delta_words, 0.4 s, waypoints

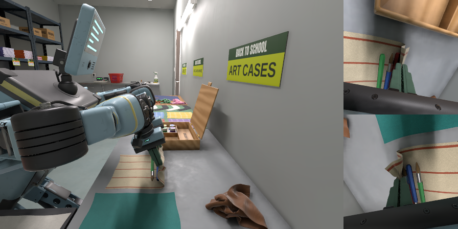R -43 327 601, 36 93 8, -93 37 -6, 2. L -55 328 760, 37 93 -1, 93 -36 7, 2. Base. Camera 398, 0 23 97, 100 -2 0

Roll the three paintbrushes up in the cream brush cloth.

R left 18 down 10 near 2 tipaway 2 ccw 1 tipright 5 close 2 L left 18 down 11 tipnear 1 cw 1 tipright 5 close 2 B500500500
